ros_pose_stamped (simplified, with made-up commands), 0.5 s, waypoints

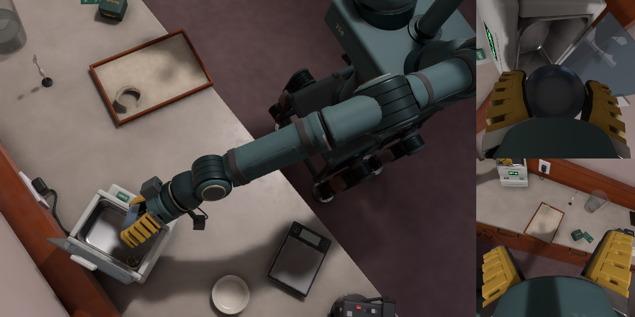R 407 -305 442, 79 16 -59, 42 -84 34, 87. L 883 118 173, 83 -8 -55, 46 64 61, 66. Camera 884 333 1170, -24 -22 -94, -87 49 11
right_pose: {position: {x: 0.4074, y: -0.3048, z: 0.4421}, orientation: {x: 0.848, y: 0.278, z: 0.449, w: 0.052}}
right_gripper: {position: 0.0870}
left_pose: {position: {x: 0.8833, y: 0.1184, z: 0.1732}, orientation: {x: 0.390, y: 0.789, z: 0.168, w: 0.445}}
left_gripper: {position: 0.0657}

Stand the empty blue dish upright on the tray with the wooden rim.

right_pose: {position: {x: 0.4071, y: -0.3049, z: 0.4421}, orientation: {x: 0.848, y: 0.278, z: 0.449, w: 0.052}}
left_pose: {position: {x: 0.8119, y: 0.0212, z: 0.1804}, orientation: {x: 0.638, y: 0.612, z: 0.267, w: 0.384}}
left_gripper: {position: 0.0556}
